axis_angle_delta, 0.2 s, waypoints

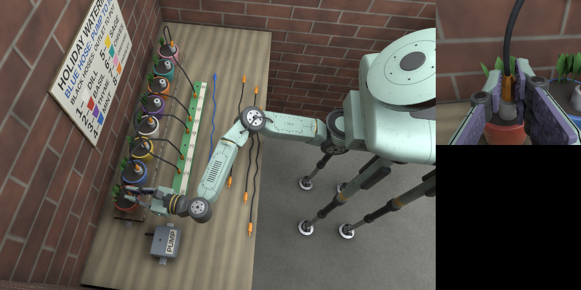R 931 350 157, 98 -14 -17, -14 -99 0, 14. Base. Camera 601 621 1131, 6 -45 -89, -99 -13 0

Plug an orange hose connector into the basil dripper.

position: 0.1 0.0 0.1; rotation: 0.45 -0.88 0.14 0.2; gripper: 2.8
base: 0.0 0.0 0.0
